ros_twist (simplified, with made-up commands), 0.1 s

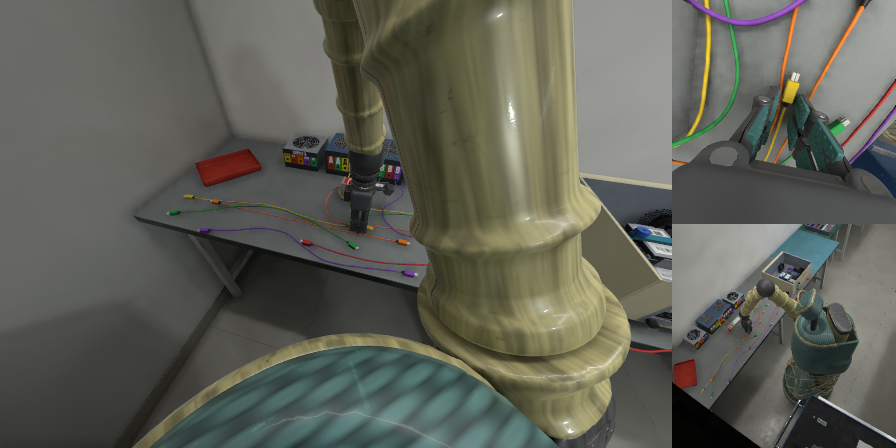R 519 -319 23, 0 1 -100, -79 61 1, 22. Base. Head -27 46. Camera 122 -37 527, 62 -31 -72, -45 -89 0

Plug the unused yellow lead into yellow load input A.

twist: {linear: {x: 0.003, y: -0.005, z: 0.004}, angular: {x: 0.00, y: 0.00, z: 0.00}}
gripper: {position: 0.000}
cmd_vel: {linear: {x: 0.000, y: 0.000}, angular: {z: 0.00}}
head: {pan: 0.00, tilt: 0.00}
